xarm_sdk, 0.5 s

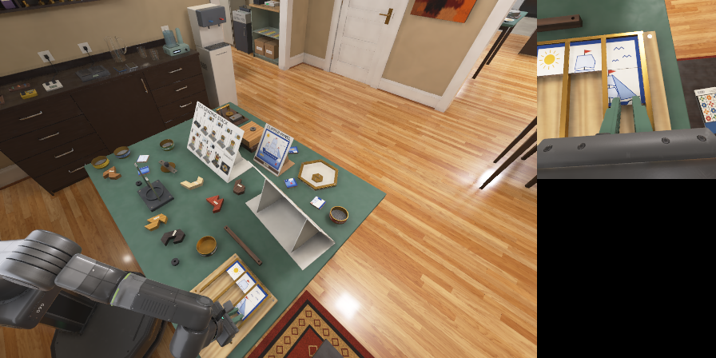R 835 -17 856, 37 44 -82, 76 -65 0, 16. Base. Camera 969 -182 1728, -8 67 -73, 99 10 -1
arm.set_servo_cartesian([835.3, -17.2, 855.9, -179.8, -35.1, 49.2])
arm.set_gripper_position(126)
base.move(0.0, 0.0, 0.0)

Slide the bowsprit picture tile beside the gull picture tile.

arm.set_servo_cartesian([814.1, -25.4, 897.6, -181.5, -34.0, 52.1])
arm.set_gripper_position(127)
base.move(0.1, -0.2, 0.0)
